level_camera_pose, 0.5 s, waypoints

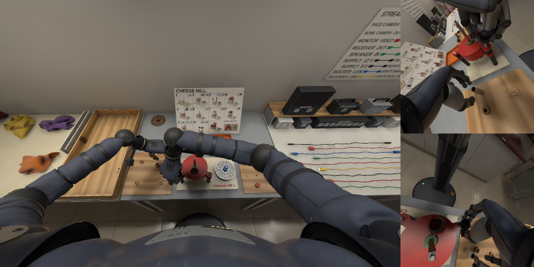R -98 618 217, 7 97 23, -33 24 -91, 21, tips 15 29 124, 24 65 125, 6 66 125, -10 43 56, -22 41 51. L -201 662 319, 0 100 0, -98 0 -18, 29, tips 15 -24 124, 24 -69 125, 7 -69 125, -10 -40 66, -21 -39 60. Base. Head 0 54. Camera 1625, 0 81 58, 100 0 0
R475654304507597523467524409021t500500500i500500500m500500500r500500500l500500500 L450666330500600500402500482029t500500500i500500500m500500500r500500500l500500500 B500500500 E500500

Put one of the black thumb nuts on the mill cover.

R476656306506598521466522408007t500514496i499494498m500493497r500499500 L450666330500600500402500482030r500500501l501500500
